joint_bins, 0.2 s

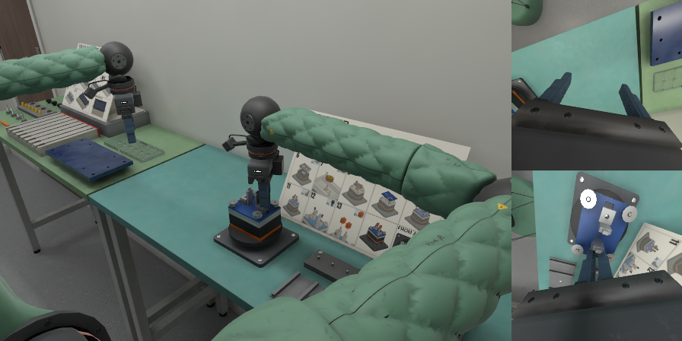R joints 86 29 -84 105 -93 94 -30, 730 5 980, 0 0 -100, 96 27 0, 7. L joints 103 63 -98 98 96 -93 -10, 785 460 1064, 0 0 -100, 71 71 0, 88. Torso joints 643. Camera 6 -388 1487, 77 44 -46, 47 -88 -5

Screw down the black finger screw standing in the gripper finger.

128 128 128 127 129 129 119 0 128 128 128 128 128 128 128 204 128
